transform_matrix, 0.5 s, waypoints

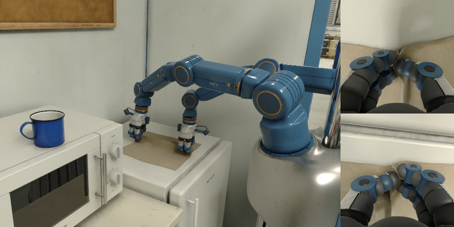R 415 299 884, 0 0 -100, -74 67 0, 0, tips 0 -10 111, 15 9 114, -15 8 113. L 586 483 889, 6 10 -99, 74 -67 -3, 0, tips 0 9 112, 15 -9 114, -16 -9 114. Camera -715 722 1426, 91 -27 -31, -27 -96 5
right matrix: -0.672 -0.740 0.001 0.415 -0.740 0.672 -0.002 0.299 0.000 -0.002 -1.000 0.884; gripper: 0.000; thumb: 0.000 -0.010 0.111; index: 0.015 0.009 0.114; middle: -0.015 0.008 0.113
left matrix: 0.670 0.740 0.056 0.586 0.734 -0.672 0.101 0.483 0.112 -0.026 -0.993 0.889; gripper: 0.000; thumb: 0.000 0.009 0.112; index: 0.015 -0.009 0.114; middle: -0.016 -0.009 0.114

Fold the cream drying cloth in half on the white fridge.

right matrix: -0.679 -0.734 0.002 0.402 -0.734 0.679 0.000 0.303 -0.001 -0.001 -1.000 0.952; thumb: 0.000 -0.003 0.106; index: 0.015 0.003 0.110; middle: -0.015 0.003 0.110
left matrix: 0.676 0.735 0.056 0.576 0.729 -0.678 0.100 0.485 0.112 -0.027 -0.993 0.949; thumb: 0.000 0.001 0.106; index: 0.015 -0.003 0.110; middle: -0.015 -0.002 0.110
